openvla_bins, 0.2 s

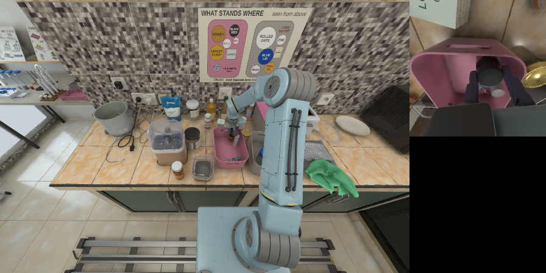R 151 -27 828, 0 67 75, 96 -21 19, 39. Base. Head 0 49. Camera 1557, 0 -66 -75

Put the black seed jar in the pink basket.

128 135 136 128 129 127 0 128 128 128 128 128
